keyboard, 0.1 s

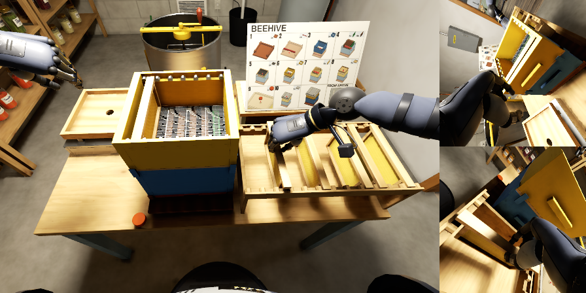R 176 506 358, 0 98 18, -100 0 -3, 7, tips 15 31 125, 16 63 126, 6 44 68, -10 40 61, -21 39 55. L -352 300 392, -2 91 42, -100 0 -5, 22, tips 15 -21 124, 15 -73 126, 6 -44 74, -10 -40 66, -22 -39 59. Base. Camera 702, 0 81 59, 100 0 0

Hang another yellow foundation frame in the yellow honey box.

R> a1 r21 x7 thumb 0 2 0 index 0 -1 0 middle 0 0 -1 little 0 1 -1
